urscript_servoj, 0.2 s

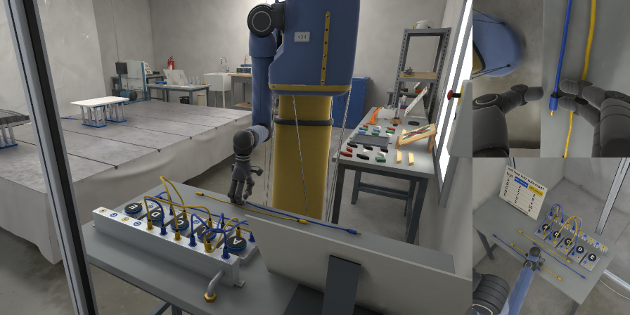R joints -10 -1 3 116 0 -106 17, 514 -262 5, -1 1 -100, 94 -35 -1, 24, tips 0 -24 158, 15 23 160, -15 23 160. Torso joints 924. Base. Camera 1641 -108 605, -93 -15 -34, -16 99 0
servoj([-0.1826, -0.0132, 0.0610, 2.0211, 0.0059, -1.8438, 0.2922])
rq_move(215)
set_thumb([0.000, -0.024, 0.158])
set_index([0.015, 0.023, 0.160])
set_middle([-0.015, 0.023, 0.160])
set_torso([0.924])
set_base([0.000, 0.000, 0.0000])

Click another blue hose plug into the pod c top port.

servoj([-0.1917, -0.0138, 0.0579, 2.0244, 0.0063, -1.8389, 0.2943])
rq_move(214)
set_thumb([0.000, -0.025, 0.158])
